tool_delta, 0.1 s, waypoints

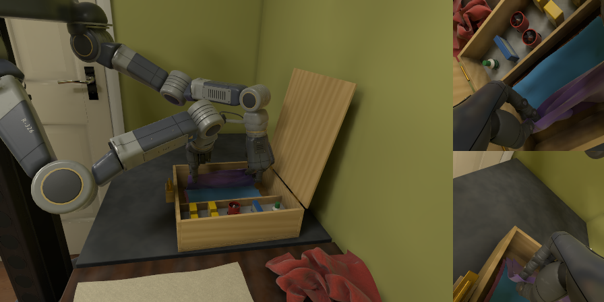R -77 379 675, 0 100 0, -21 0 98, 2, tips 15 26 124, 19 40 121, 7 45 63, -10 43 56, -22 42 51. L 95 381 716, -2 83 55, -25 -54 80, 0, tips 12 -44 121, 26 -47 124, 6 -63 123, -10 -43 56, -22 -42 51. Base. Camera 469, 2 40 92, 100 -5 0

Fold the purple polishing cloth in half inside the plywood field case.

R502485514501500501498t502514497i501492496m500499501r500500500l501499501 L502484499502500500500t506486494i493511494m500504499r500500500l501500500
